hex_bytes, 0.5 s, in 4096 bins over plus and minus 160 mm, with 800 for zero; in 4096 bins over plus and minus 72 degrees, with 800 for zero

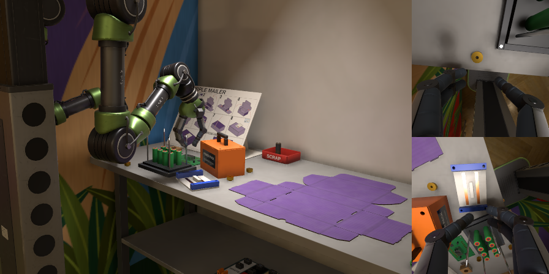R -53 346 1443, -8 100 -3, -89 -9 -45, 22, tips 0 -20 145, 12 19 147, -12 19 146. L -313 428 1589, -1 100 -1, 70 0 -71, 50, tips 0 34 146, 12 -33 147, -12 -33 147. Base. Camera 1285, 0 22 98, 100 -1 0

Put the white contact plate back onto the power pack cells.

A3673BAD77EA807829D228008008008008008008008008008008008008008008009B7800800800800800800800800800800800800
